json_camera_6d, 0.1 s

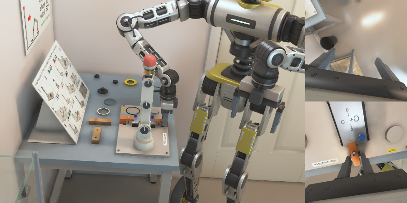R 51 85 1624, -8 85 52, -1 -52 85, 27. L 290 55 1089, -8 86 51, 83 34 -44, 110. Base. Camera 936, 8 -86 -51
{"right": {"position": [0.051, 0.085, 1.624], "rotation": [-0.997, -0.066, -0.048, -0.007, -0.519, 0.855], "gripper": 0.027}, "left": {"position": [0.290, 0.055, 1.089], "rotation": [0.548, -0.394, 0.738, 0.833, 0.337, -0.439], "gripper": 0.110}, "base": [0.000, 0.000, 0.000]}

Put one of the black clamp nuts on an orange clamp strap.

{"right": {"position": [0.051, 0.084, 1.624], "rotation": [-0.997, -0.067, -0.047, -0.006, -0.519, 0.855], "gripper": 0.027}, "left": {"position": [0.290, 0.055, 1.089], "rotation": [0.548, -0.394, 0.738, 0.833, 0.337, -0.439], "gripper": 0.110}, "base": [0.000, 0.000, 0.000]}
